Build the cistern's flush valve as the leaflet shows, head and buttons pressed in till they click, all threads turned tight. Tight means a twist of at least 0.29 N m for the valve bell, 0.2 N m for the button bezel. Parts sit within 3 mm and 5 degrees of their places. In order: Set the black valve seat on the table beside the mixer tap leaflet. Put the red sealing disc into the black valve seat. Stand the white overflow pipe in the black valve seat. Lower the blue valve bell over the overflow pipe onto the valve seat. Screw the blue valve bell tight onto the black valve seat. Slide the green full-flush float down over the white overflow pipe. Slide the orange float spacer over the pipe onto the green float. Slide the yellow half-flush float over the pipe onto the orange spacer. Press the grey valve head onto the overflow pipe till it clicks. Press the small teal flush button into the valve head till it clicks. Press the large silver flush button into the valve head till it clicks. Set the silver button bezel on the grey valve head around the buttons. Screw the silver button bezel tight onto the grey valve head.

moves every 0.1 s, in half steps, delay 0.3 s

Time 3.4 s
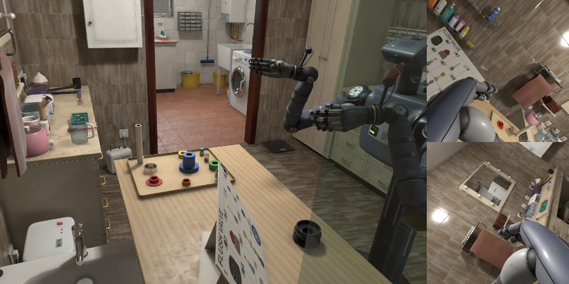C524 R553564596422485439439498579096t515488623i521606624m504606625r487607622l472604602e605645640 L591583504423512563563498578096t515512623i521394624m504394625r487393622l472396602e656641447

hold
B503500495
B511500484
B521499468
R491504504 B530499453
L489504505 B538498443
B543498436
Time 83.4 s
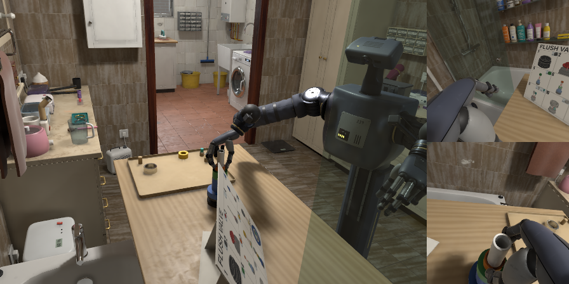C524 R512644518499592460400500503030t515524624i524569625m506569625r490543556l478541551e540633611 L607611417452588497537523590096t515513623i524395624m506394625r490460566l479461559e716602433

Rt500496500i500505500m500505500
Rt500496500i500505500m500507500r500499502l500499501
Rm500507501r500498506l500498505
Rm500507501r500499504l500499504
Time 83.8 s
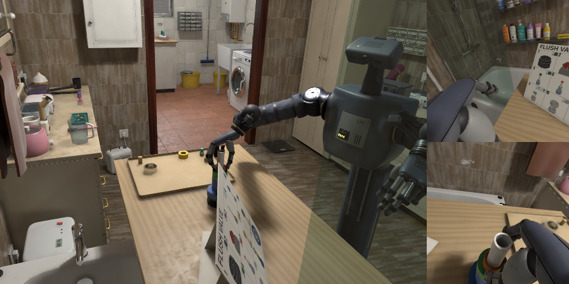C524 R512644518498592461400499503037t515520625i524573626m506572625r490543556l478541551e540633611 L607611417452588497537523590096t515513623i524395624m506394625r490460566l479461559e716602433

Rr500499503l500499503
Rr500500502l501500502
R500490500m500499500
R500476500m500497500r500500502
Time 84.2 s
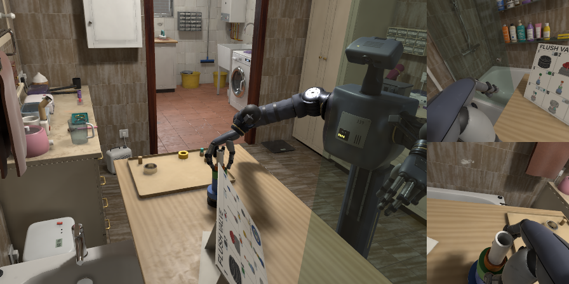C524 R512644518498592461400499503045t515518625i524576626m506579625r490541561l478540555e540633611 L607611417452588497537523590096t515513623i524395624m506394625r490460566l479461559e716602433

R500452500r500500502l500500502
R500430500r500500502
R500426500r500500502l500500502
R500434500t500498500i500502500m500502500
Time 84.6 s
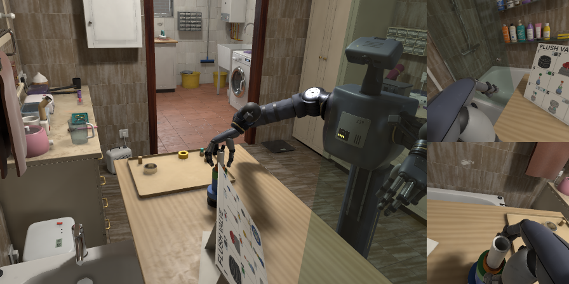C524 R512638518498592461400499503044t515517625i524576626m506577625r490541563l479540557e539631609 L607611417452588497537523590096t515513623i524395624m506394625r490460566l479461559e716602433

R496454511500498500500t500492500i500508500m500508500r500499501
R489478523500496500500r500499501
R479500544500494500500
R469518564500490500500e514500581
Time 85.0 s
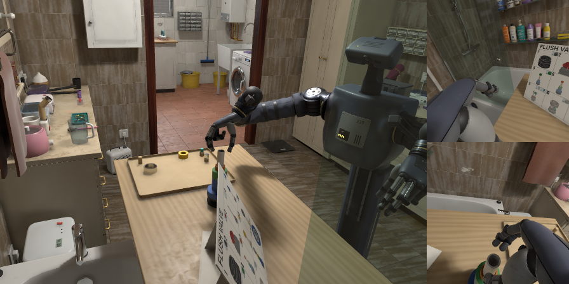C524 R512624519499592461400499502049t515515625i524579626m506579625r490541565l478540559e536625606 L607611417452588497537523590096t515513623i524395624m506394625r490460566l479461559e716602433

R462528578500484500500
R459534585500480500500
R458538587500478500500
R456538589500478500500
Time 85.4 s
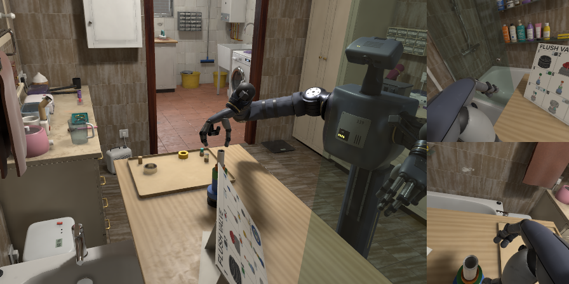C524 R507626529501592461400499496059t515510625i524584626m506585625r490540566l478540559e538625616 L607611417452588497537523590096t515513623i524395624m506394625r490460566l479461559e716602433

R458540587502476500500
R458542587502474500500
R458542587500472500500
R458540587500472502500
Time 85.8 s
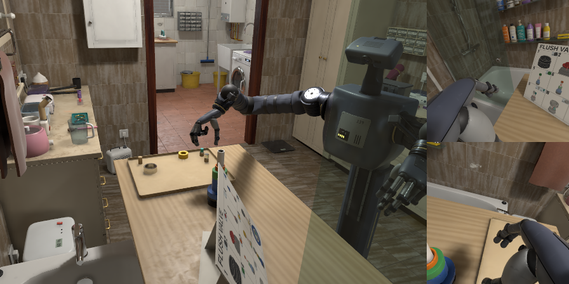C524 R496636551509592463403500476060t515510624i524584626m506585625r490540566l478540559e549622643 L607611417452588497537523590096t515513623i524395624m506394625r490460566l479461559e716602433

R456540587500474502500
R458542587502474500500
R457544585502474500500
R459546583502474502500
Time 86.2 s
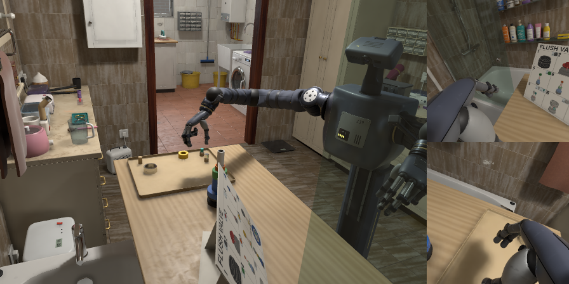C524 R487645571516593466410499456060t515510624i524584626m506585625r490540566l478540559e556616655 L607611417452588497537523590096t515513623i524395624m506394625r490460566l479461559e716602433

R459546585502476502500
R459546585502480502500
R462546580500482500500
R463544576500484500500
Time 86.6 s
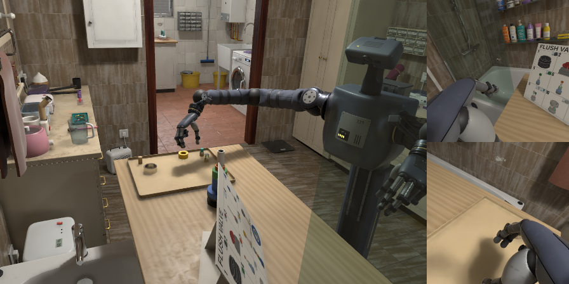C524 R479654588522593470419500442060t515510624i524584626m506585625r490540566l478540559e557617656 L607611417452588497537523590096t515513623i524395624m506394625r490460566l479461559e716602433

R471542564502490502500
R478536550
R486526532502498500500
R493516516
